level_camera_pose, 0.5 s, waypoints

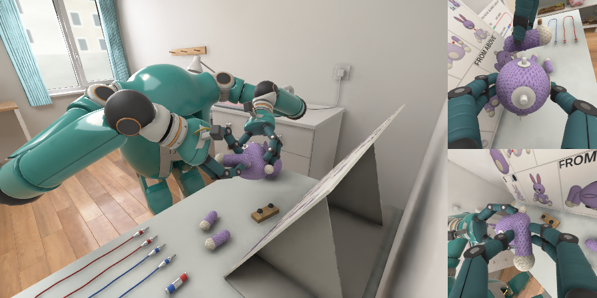R 17 212 422, 71 58 41, -16 69 -71, 22, tips 0 -20 145, 12 18 146, -12 21 146. L 62 247 484, -26 57 -78, -80 33 51, 75, tips 0 47 145, 12 -44 147, -12 -46 146. Base. Camera 380, -2 40 91, 100 5 0
R504553355571558541484569429022t500500500i500500500m500500500 L515562371474557422420533551075t500500500i500500500m500500500 B500500500

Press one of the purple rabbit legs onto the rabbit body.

R505555358571558540484569429008t500515494i500487495m500485495 L515562371474557422420533551061t500472496i500523497m500523497
